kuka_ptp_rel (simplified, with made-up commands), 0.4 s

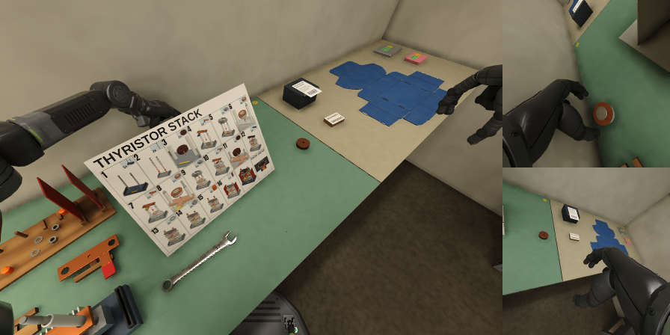R joints 105 86 -71 116 -95 85 -150, 408 -403 314, 0 0 -100, 100 0 0, 70, tips 15 4 124, 24 89 125, 7 89 125, -10 40 66, -22 39 59. L joints 86 44 -92 61 101 -44 -36, 657 303 76, 12 12 -98, -71 71 0, 73, tips 15 -3 124, 23 -91 125, 6 -91 125, -10 -40 66, -21 -39 59. Torso joints 258. Base. Head 0 48. Camera 106 -1 560, 61 0 -79, 0 -100 0

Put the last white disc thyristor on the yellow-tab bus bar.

R: PTP_REL {A1 -0.02, A2 -0.07, A3 -0.03, A4 -0.06, A5 -0.03, A6 -0.01, A7 0.00}
R: GRIP(69.4)
L: PTP_REL {A1 -1.30, A2 -0.58, A3 0.66, A4 -1.22, A5 0.56, A6 0.27, A7 -1.77}
L: GRIP(73.9)
